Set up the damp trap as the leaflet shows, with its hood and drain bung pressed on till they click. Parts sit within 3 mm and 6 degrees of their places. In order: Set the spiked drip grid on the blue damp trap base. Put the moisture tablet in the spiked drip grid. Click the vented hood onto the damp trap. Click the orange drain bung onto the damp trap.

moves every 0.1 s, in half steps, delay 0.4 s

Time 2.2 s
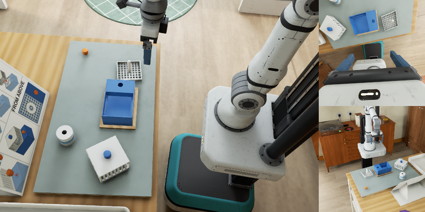C558 R503669408501600499515500599110e594597391

R486536529500496500460
R475558546500496500460
R471572555500494500460
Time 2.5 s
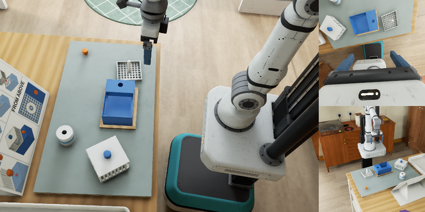C558 R503669408501600499515500599110e594597391

R468578560500492500460
R467582562502492501460
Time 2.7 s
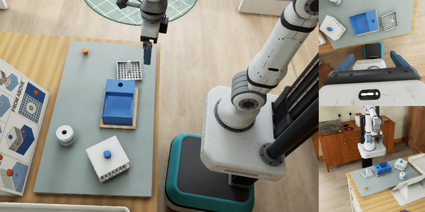C558 R503670408501600499515500599108e593597392

R467584562502492501466
R467584562502492501500
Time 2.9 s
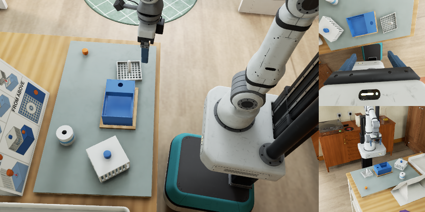C558 R500676413501600499513501599090e589597392

R467584562500492500500
R468584560502492501500
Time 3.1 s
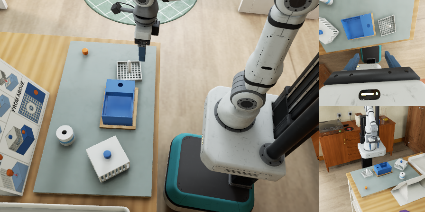C558 R497684419501600499511501599072e582597394

R469586558502492501500
R471586555502494501500
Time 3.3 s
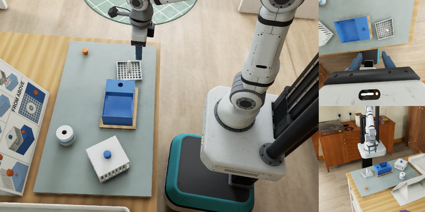C558 R494693426501600499508501600054e575598397

R474578548502494501500
R480566537501494503500
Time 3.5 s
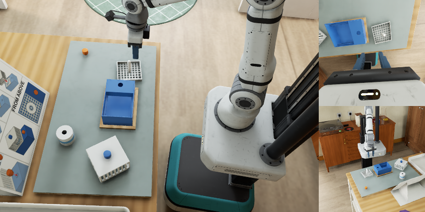C558 R492700431501600499506501600041e567600401

R488550525
R493534514500498500500
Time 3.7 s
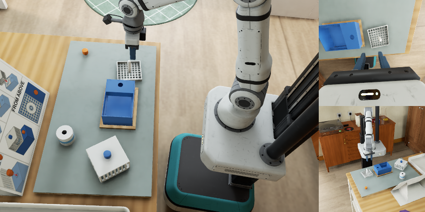C558 R488711438501600499502501600038e559603406

R498516504
hold
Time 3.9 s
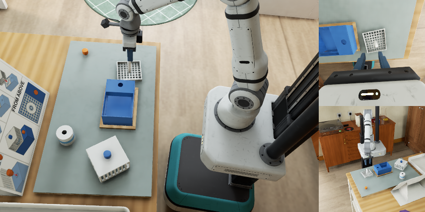C558 R485720444501600499500501600038e553606410

hold
R500498500
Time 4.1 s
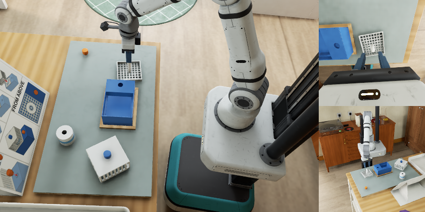C558 R484726446500600499499501600038e549608413

R500502500
R500516500
